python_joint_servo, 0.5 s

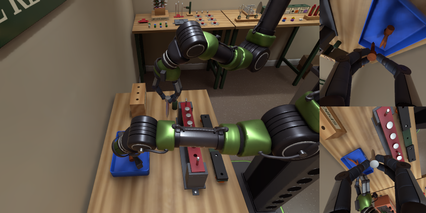R joints -31 8 113 -30 -93 -138, 494 -41 254, 0 0 -100, -93 35 0, 12, tips 0 -14 145, 12 14 146, -12 15 146. L joints -5 16 76 14 -55 -141, 630 69 131, 1 -61 -79, 90 35 -26, 12, tips 0 15 145, 12 -14 146, -12 -13 146. Torso joints 809. Base. Camera 513 455 684, 2 -72 -69, -100 1 -3
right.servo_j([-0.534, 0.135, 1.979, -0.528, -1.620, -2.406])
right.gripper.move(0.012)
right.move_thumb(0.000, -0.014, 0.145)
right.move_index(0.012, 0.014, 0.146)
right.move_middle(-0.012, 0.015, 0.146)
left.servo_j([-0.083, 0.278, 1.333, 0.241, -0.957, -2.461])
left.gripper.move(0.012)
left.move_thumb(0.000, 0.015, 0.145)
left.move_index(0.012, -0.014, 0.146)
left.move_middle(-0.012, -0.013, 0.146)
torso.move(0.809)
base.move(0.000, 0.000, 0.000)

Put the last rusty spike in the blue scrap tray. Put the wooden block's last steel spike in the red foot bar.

right.servo_j([-0.535, 0.135, 1.980, -0.528, -1.621, -2.406])
right.gripper.move(0.000)
right.move_thumb(0.000, -0.002, 0.140)
right.move_index(0.012, 0.005, 0.142)
right.move_middle(-0.012, 0.005, 0.142)
left.servo_j([-0.045, 0.296, 1.157, 0.305, -0.815, -2.562])
left.gripper.move(0.000)
left.move_thumb(0.000, 0.007, 0.142)
left.move_index(0.012, -0.007, 0.143)
left.move_middle(-0.012, -0.005, 0.143)
base.move(0.000, 0.000, 0.001)
